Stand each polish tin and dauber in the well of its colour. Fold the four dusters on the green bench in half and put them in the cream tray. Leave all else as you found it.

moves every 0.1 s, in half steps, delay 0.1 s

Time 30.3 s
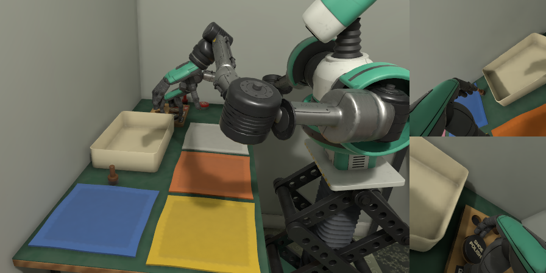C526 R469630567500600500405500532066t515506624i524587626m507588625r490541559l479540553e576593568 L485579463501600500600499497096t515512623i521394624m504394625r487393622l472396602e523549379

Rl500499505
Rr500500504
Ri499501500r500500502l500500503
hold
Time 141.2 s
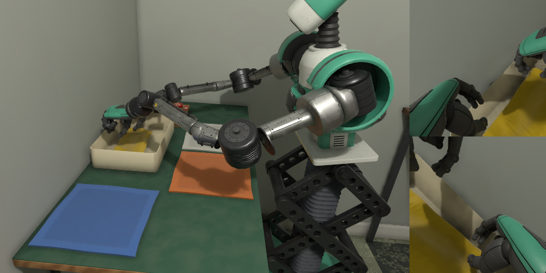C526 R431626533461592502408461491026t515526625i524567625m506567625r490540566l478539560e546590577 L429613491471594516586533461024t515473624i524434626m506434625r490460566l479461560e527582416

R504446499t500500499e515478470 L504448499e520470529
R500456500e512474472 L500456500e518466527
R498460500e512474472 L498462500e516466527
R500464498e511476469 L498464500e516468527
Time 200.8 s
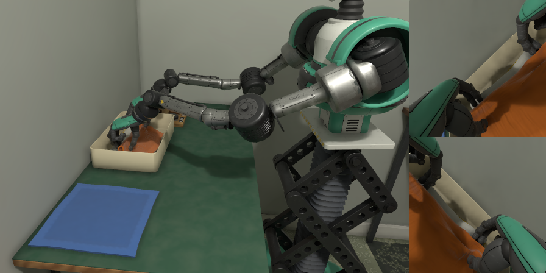C526 R441625530489599500401489490030t515524625i523570626m507570626r490541565l478540559e552585553 L438625484489599501596511476031t515476624i524430626m506431625r490460566l478461559e532571423

R498498500501500504500 L498498500499500504500
R496498499501500508500 L496498499501500508500
R494498501502500512500t500499500m500501500 L494498501500500514500t500501500i500499500m500499500
R494496501501498518500 L494496501501500518500
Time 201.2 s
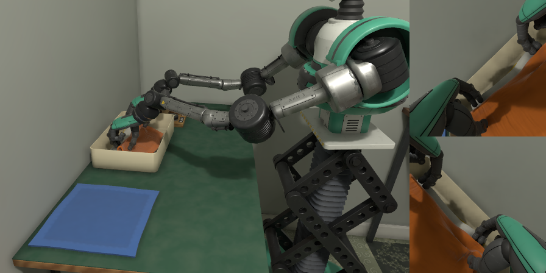C526 R440625530484599501402484490031t515524625i523570626m507570626r490540566l479539560e553586553 L437625484484599501596516476031t515476624i524430626m506430625r490460566l478461559e533572422

R494496499501498520500t500499500i500501500 L494496501501500518500m500499500
R492496501501500520500 L492496499501500518500e504508484
R490494499503500521500t500499500i500502500m500501500 L492494501501500520500t500501500i500499500m500499500
R490490501503500519500 L490490501501500520500
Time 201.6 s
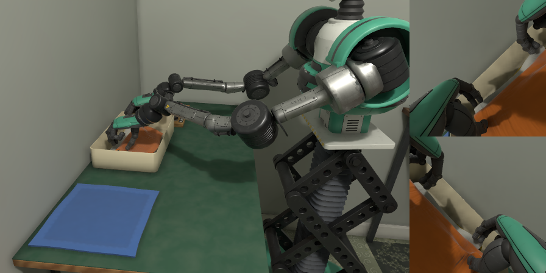C526 R438624530470595502405470489033t514523625i523571626m507571626r490540566l479539560e557588554 L435624484471596502593529476033t515477624i524429626m506429625r490460566l478461559e534574420

R492486501501500518500t501499500m500501500 L490486501501500518500i500499500m500499500
R494480501500500512500 L494480501502500512500m500499500
R496476499501500506500t500499500m500501500 L496476499t501501500i500499500m500499500
R496472499t500499500 L496474499500500502500
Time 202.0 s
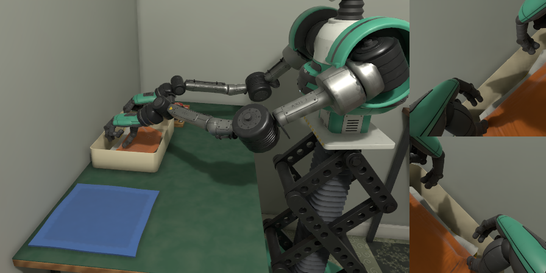C526 R436620531462592503408462489035t515522625i523572626m507572626r490540566l479539560e558589554 L433620484462592503590537476035t515478624i524428626m506428625r490460566l478461559e534575418

R498472500i500501500m500501500 L496472499t500501500i500499500m500499500
R498472502t500499500 L498474500t500501500
R498474502t500499500 L498474500t500501500i500499500m500499500
R498476500 L498476502
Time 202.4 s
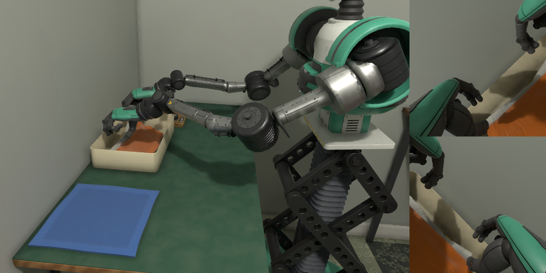C526 R436615531461592503408462489037t515521625i524573626m507573626r490540566l479539560e557588555 L432615484462592502590538476037t515479624i524427626m506427625r490460566l478461559e534574417

R498480500 L498478500
R498484500 L500484500
L500490500
R500494500
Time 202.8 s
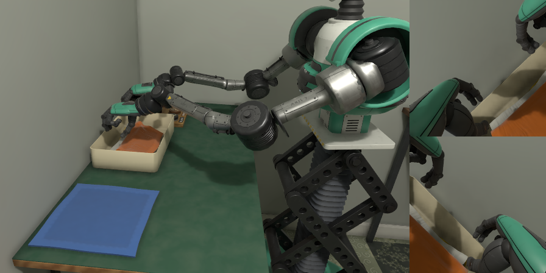C526 R435611531461592503408462489037t515521625i524573626m507573626r490540566l479539560e556587555 L432612484462592502590538476038t515479624i524427626m506427625r490460566l478461559e533573417

R500498500
hold
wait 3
R502498498
hold
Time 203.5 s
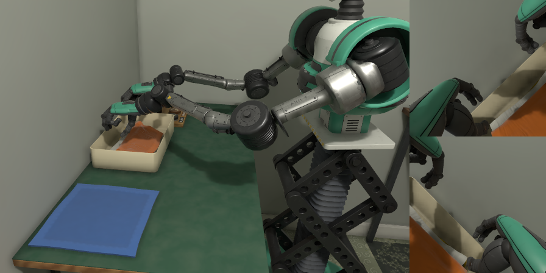C526 R435611530461592503408462489037t515521625i524573626m507573626r490540566l479539560e556587555 L432611484462592502590538476038t515479624i524427626m506427625r490460566l478461559e533573417

hold
R500500500
hold
B500501500
B500507500
B500519500
B501533500
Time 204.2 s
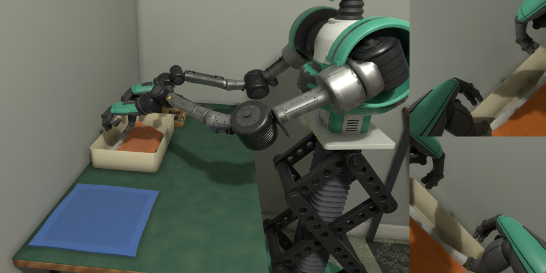C526 R435611530461592503408462489037t515521625i524573626m507573626r490540566l479539560e556587552 L432612484462592502589538476038t515479624i524427626m506427625r490460566l478461559e533573414

B501546500
B501555500
B501560499
B502560499
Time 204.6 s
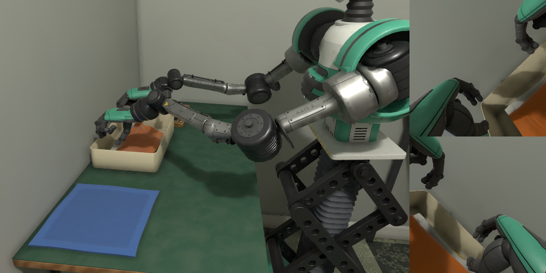C526 R434611509462592503408462489037t515521625i524573626m507573626r490540566l479539560e555587531 L431612463462592502590538476038t515479624i524427626m506427625r490460566l478461559e532573393

B501557500
B501551500
B501541500
B501529500
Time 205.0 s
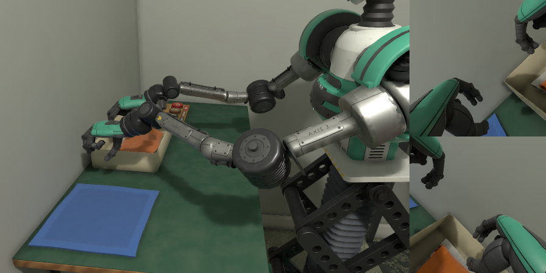C526 R434611487462592503408462489037t515521625i524573626m507573626r490540566l479539560e554587510 L430611441462592503589538476038t515479624i524427626m506427625r490460566l478461559e531573372

B500515500
hold
hold
hold
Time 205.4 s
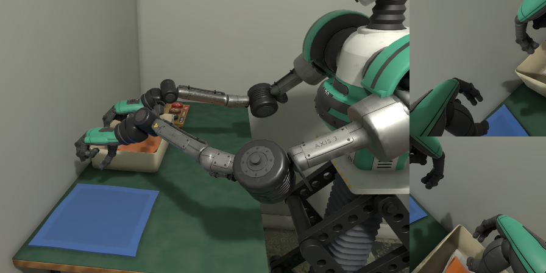C526 R433611481462592503408462489037t515521625i524573626m507573626r490540566l479539560e554587506 L430611435462592503589538476038t515479624i524427626m506427625r490460566l478461559e531573368

hold
hold
hold
hold
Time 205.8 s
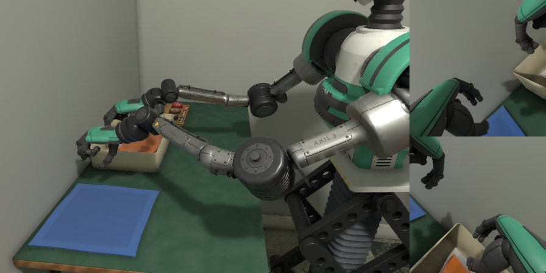C526 R433611482462592503408462489037t515521625i524573626m507573626r490540566l479539560e554587506 L430611436462592502589538476038t515479624i524427626m506427625r490460566l478461559e531573368

hold
hold
hold
R501498490500500498500t500499500i500501500m500501500 L501498490500500498500t500501500i500499500m500499500
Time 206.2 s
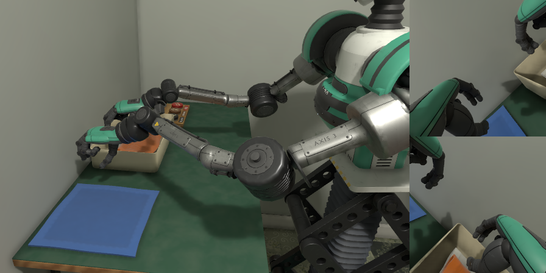C526 R433611482462592503408462489037t515521625i524573626m507573626r490540566l479539560e554587506 L430611436462592502589538476038t515479624i524427626m506427625r490460566l478461559e531573368

R503498480501500496500t500498500m500502500 L503498480501500496500t500503500i500498500m500497500
R508496463499500494500t500497500i500503500m500503500 L506496460499500492500i500498500
R510496449499502490500t500498500i500501500m500501500 L509496443499500490500t500503500i500498500
R512494433498502486500t500496500i500504500m500504500 L511494429500500488500t500504500i500496500m500497500
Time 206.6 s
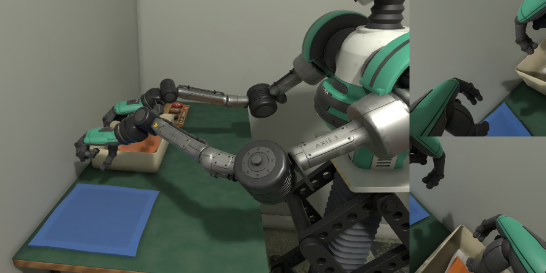C526 R434611477465594503407465489041t515519625i524575626m507575626r490540566l479539560e553588503 L431611431465594502591534476042t515482624i524425626m506424625r490460566l478461559e531573362

R511492425498502484500t500499500i500501500m500502500 L512494421498500484500t500502500i500498500m500498500
R512492421498502484500t500495500i500505500m500505500 L510494417498502484500t500504500i500496500m500496500
R514496421498502484500t500498500i500502500m500501500 L510494417498502484500t500502500i500498500m500498500e507486436
R513500423498500484500t500494500i500506500m500505500 L512502417499500482500t500505500i500495500m500495500
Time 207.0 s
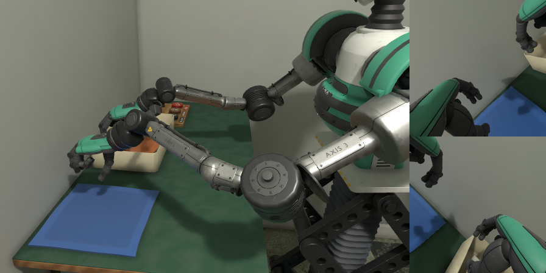C526 R437610462476597502403476491049t515515625i524579626m507579626r490540566l479539560e548587494 L433610414475597502594525475050t515485624i524421626m506421625r490460566l478461559e533572349

R511508423498500484500t500499500i500501500m500501500e473484466 L510506417499500482500t500502500i500498500m500498500
R509516425498500484500t500494500i500505500m500506500e467474477 L510516419499500482500t500505500i500495500m500495500
R509524428499502482500t500498500i500502500m500502500e470474473 L508524422499500482500t500502500i500498500m500498500
R508534432499500482500t501495500i500505500m499505500e476480460 L507536426499500482500t500505500i500496500m500496500
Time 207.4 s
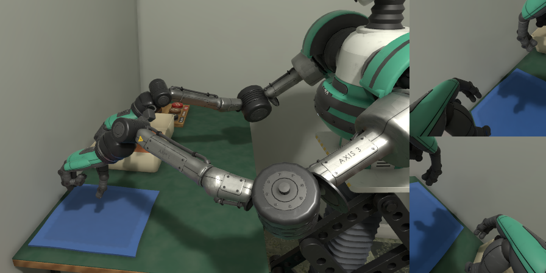C526 R440613446487599501401487491058t514511625i524583626m507583626r490540566l479539560e542583488 L436613398487599501596512475059t515490624i524416626m506416625r490460566l478461559e535570340

R507544438498500484500t501497500m499502500 L506544432498500484500t500502500i500498500m500498500
R506550456500500488500t500497500m500503500 L505550452498500486500t500503500i500497500m500497500
R504552474499500492500 L504552474499500490500
R501542490499500496500 L503542492m500499500
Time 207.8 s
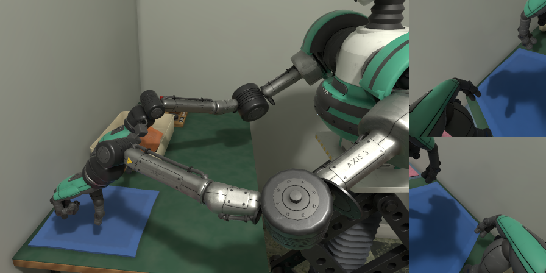C526 R442622435498600501400498492065t515507625i524587626m506587626r490540566l479539560e540581479 L438622386499600500597502475065t515493624i524413626m506413625r490460566l478461559e536571338

R500528500 L502528498
L500512502500500500500
hold
hold
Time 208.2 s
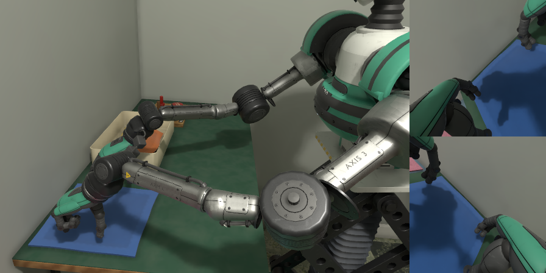C526 R442627434500600500400500492065t515507625i524587626m507587626r490540566l479539560e540581479 L438627385500600500597500475066t515494624i524413626m506413625r490460566l478461559e536572339

R500500500
hold
R500502500 L502502500
R502506500t500499500i500501500 L502506500
R502512498 L502514502
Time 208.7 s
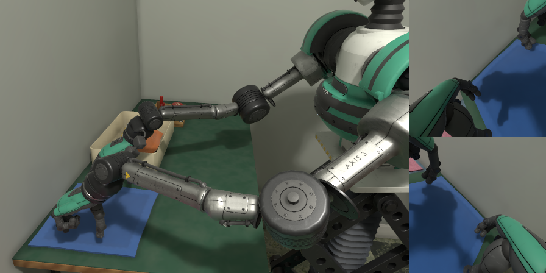C526 R442627434500600500400500492065t515507625i524587626m507587626r490540566l479539560e540582479 L438627385500600500597500475066t515494624i524413626m506413625r490460566l478461559e537572339

R502518498 L501518504
R500522498500498498500 L501520506498500500500
R500522500 L499520506
R500514500500500500500 L499516504
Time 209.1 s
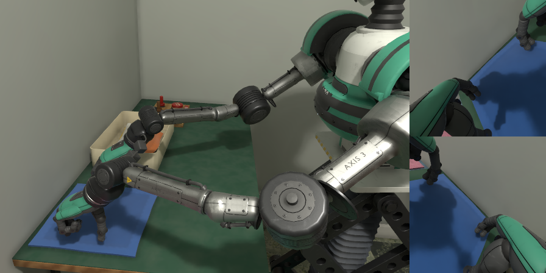C526 R442631434500600500400500491067t515506625i524587626m507587626r490540566l479539560e540582477 L438631386500600500597500475066t515494624i524413626m506413625r490460566l478461559e536573341

R502510500 L502510502
hold
hold
hold
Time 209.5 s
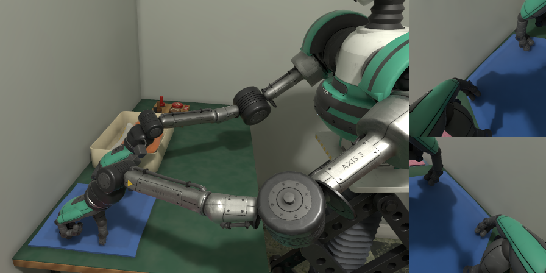C526 R442633434500600500400500491067t515506625i524587626m507587626r490540566l479539560e541582477 L438633386500600500597500475066t515494624i524413626m506413625r490460566l478461559e537574342

hold
R500502500 L500502500
R500504500 L500504500
R500506500 L500506500
R500506500 L500506500
R500506500 L500508500
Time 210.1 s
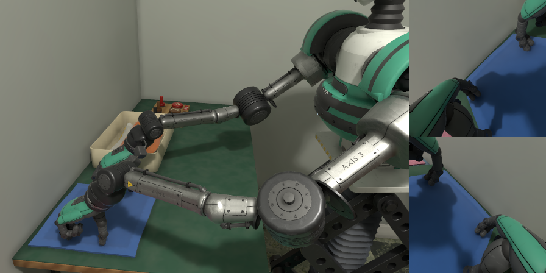C526 R442634434500600500400500491067t515506625i524587626m507587626r490540566l479539560e541582477 L438634386500600500597500475066t515494624i524413626m506413625r490460566l478461559e537574342

R500506500 L500508500
R500506500 L500506500
R500506500i500502500m500499500 L502506500
R500506500t500505500i500500499m500497500r500500499l500500499 L502508500
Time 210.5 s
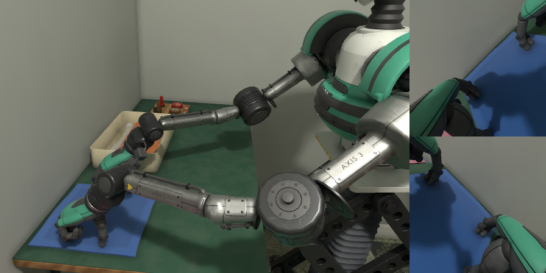C526 R442635434500600500400500491067t515506625i524587626m507587626r490540566l479539560e541582477 L438635386500600500597500475066t515494624i524413626m506413625r490460566l478461559e537574343

R500506500t501510500i500498500m500495499r500500497l500500497 L500510500t501501500
Ri500497500m500495499l501500497
R500506500t501511499i500496500m500494499r500500497 Lt501498500i500501499m500502500
R500508500t501512499i500494500m500494499r500500497l501501497 Lt501495500i500501500
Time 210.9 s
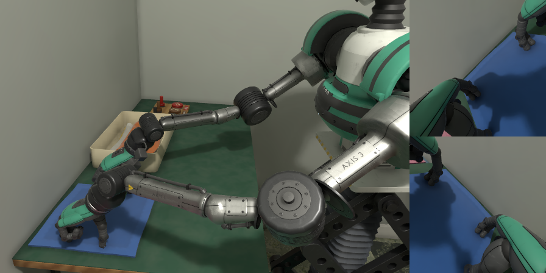C526 R442636434500600500400500491061t515510625i524587626m507584625r490540563l479539557e541582477 L438636386500600500597500475066t514494624i524413626m506413625r490460566l478461559e536574343

Rt500509500 Lt501488500i499504500m500505500r500500498l501500498
Rt500505500m500496500r500500497l500500498 Lt501482499i499507500m500508499r500500497
Rl500500498 Lt501482499i499508500m500509499r500500497l501500497
Rt500502500m500499501r499500500l501500500 Lt502482498i500509500m500509499r500500497
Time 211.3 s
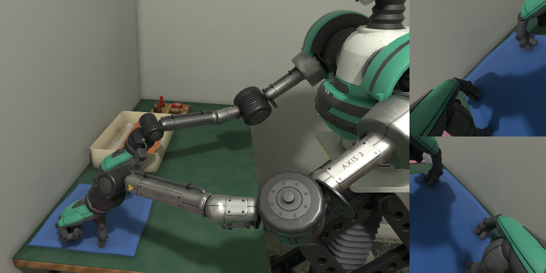C526 R442636433500600500400500491053t515514624i524584626m507579624r490540560l479539554e541582477 L438636386500600500597500475056t514487624i523416625m506417625r490460564l479460557e536574343

Rt500499500i500498500m500501501r500500506l500500506 Li500508499m500508499r500500497l500500498
Rt500502500i500499500m500500501 Lt501490499m500506500r500500497l500500498
Rt500507500i500497500m500498500r500500503l500500503 L500508500t500496500i500506500r500500497l500500498
Rt501509499m500497499r500500497l500500497 Lt500498500r500499497l500499498
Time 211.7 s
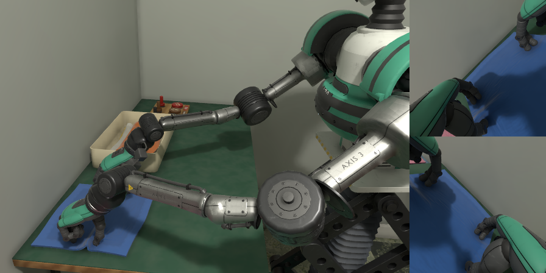C526 R442636433500600500400500491053t515514624i524584626m507579625r490540565l479539559e541582477 L438636386500600500597500475038t515477623i523422625m506425624r490460560l479460555e536574343

Rt501510499i500496500m500496499r500500497l500500497 Lt500499500l500500498
Rt501515498i500493500m499493499r500500497 L500510500t500501501i500502500m500500501r500500501l500500501
Rt501516497i499491499m499492499r500500497l501501498 Lt500505501i500501500m500498501r500501504l500500503
Rl501501498 Lt500507501i500499500m500496501l500501503
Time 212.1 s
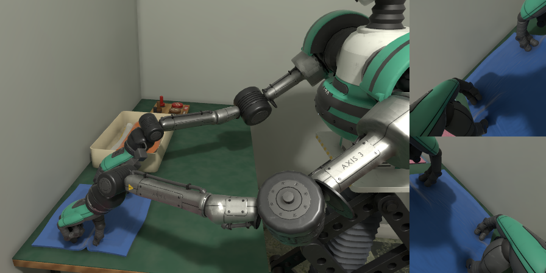C526 R442636433500600500400500491041t515522624i524582626m506575625r490540562l479539556e541582477 L438636387499600500597500475038t515477624i523423625m506426625r490460559l479460554e536574343

Rt500505499i500493499r500500497l501501498 Lt500507500r499499505l500500502
R502508502t500499501i500495500m500497500r500501497l500500498 L502508498t500509500m500495500l500500502
Rt500497501i500497500m500498500 Lt500509501m500495501r500499503
Rt499496501r499502500l500501499 Lt500509501r500500502l500500502
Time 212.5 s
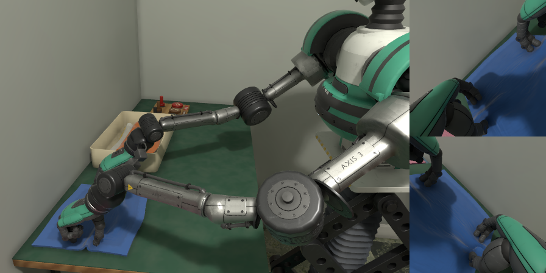C526 R442636433499600500400499491030t516530623i523578625m506571624r491541558l479540553e541582477 L438636387500600500597500475042t515480624i523423625m506424625r490459564l478460557e536574343

R504510503t499496501m500499500l500501500 Lt500503501i501502500m500500501l501501502
Rt499495501m500500501r500500502l500500502 Lt501497500i500502500m500501500
Rt499492501m500502501r500498503l501499504 L502510498t501491499i500505499m500504499r500500497l501500499
Rt499490502m500504501r500499506l500499503 Lt501487498i499506499m500506499l501500497
Rt499490501l501498503 Lt501489498m500505499r500500497
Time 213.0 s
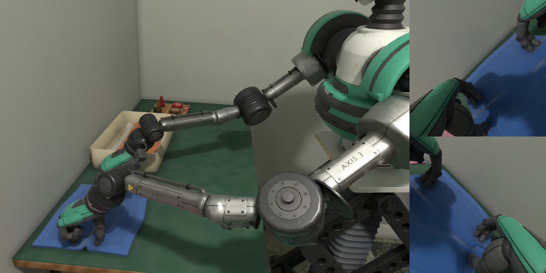C526 R442636433499600500400499491034t515526623i523578625m506572625r490540561l479540555e541582477 L438636387500600500597500475041t515481624i524424625m506425625r490459564l479461558e537574343

R502510502t500491501i500497500m500504500r500500504l500499503 L500508498t501491499r500500497l501500497
Rt500495501m500501500 Lt501493499i500505500m500503500r500500497
Rt500497501i500495500m500500501l500500502 L500508498i500505500r500500497l500500498
Rt500500501i500499500 Lr500499497l500500498
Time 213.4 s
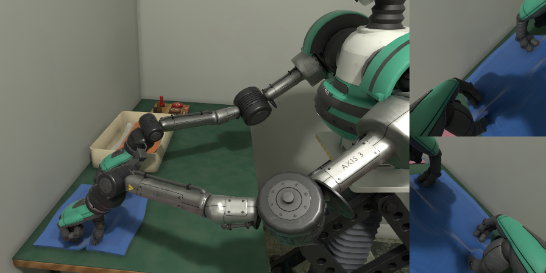C526 R442636433499600500400499491037t515523624i524577625m506573624r490540566l478539559e541582477 L438636387500600500597500475031t515473623i523426625m506429624r490460561l479461555e537574343

Rt500506499i500496499m500497499r500500499l501500499 Lt500498500l500499498
R504508503t501513497i499492499m500494498r500500497l501500497 Lt500497500i500505500m500502500r500499498
Rt501516496i499491499m500492498 L502510498t500494499i500507499m500504499r500499498l500499499
Ri499492499r500500497l501500497 Lt501491498i499508499m500505499l500499499
